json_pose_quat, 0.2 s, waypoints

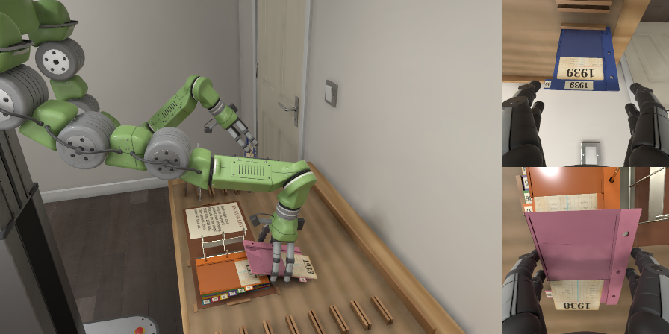R 623 -257 43, -21 2 -98, 0 100 3, 126, tips 19 -72 146, 18 76 145, -18 74 146, -18 -73 146. L 637 208 205, 62 4 -78, -6 100 0, 126, tips 18 75 146, 18 -75 146, -18 -75 146, -18 75 146. Base. Camera 427 -989 719, 16 87 -46, 98 -19 -1
{"right": {"position": [0.623, -0.257, 0.043], "rotation": [0.107, 0.002, -0.994, -0.013], "gripper": 0.126, "thumb": [0.019, -0.072, 0.146], "index": [0.018, 0.076, 0.145], "middle": [-0.018, 0.074, 0.146], "ring": [-0.018, -0.073, 0.146]}, "left": {"position": [0.637, 0.208, 0.205], "rotation": [0.332, -0.028, 0.943, 0.012], "gripper": 0.126, "thumb": [0.018, 0.075, 0.146], "index": [0.018, -0.075, 0.146], "middle": [-0.018, -0.075, 0.146], "ring": [-0.018, 0.075, 0.146]}, "base": [0.000, 0.000, 0.000]}

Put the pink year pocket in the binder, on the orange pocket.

{"right": {"gripper": 0.114, "thumb": [0.019, -0.064, 0.146], "index": [0.018, 0.066, 0.147], "middle": [-0.018, 0.068, 0.146], "ring": [-0.018, -0.067, 0.146]}}
